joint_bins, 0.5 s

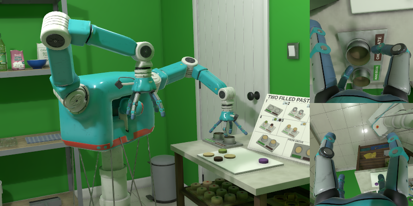R joints 145 69 -124 121 -49 70 146, 353 -226 304, 0 0 -100, 0 100 0, 126, tips 0 -73 123, 72 0 123, 0 72 123, -72 0 123. L joints 60 100 -83 108 -85 61 -64, 355 521 60, 1 1 -100, 10 -99 0, 57, tips 0 35 116, 93 0 111, 0 -35 116, -96 0 109. Torso joints 444. Base. Camera 1106 -1320 531, -54 83 -14, 84 54 -5

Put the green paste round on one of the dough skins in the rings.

128 128 128 128 128 128 128 255 128 128 128 128 128 128 128 128 128 128 128 128 153 102 120 165 104 141 199 116 128 128 128 128 128 128 128 128 128 128 128 128 128 128 128 128
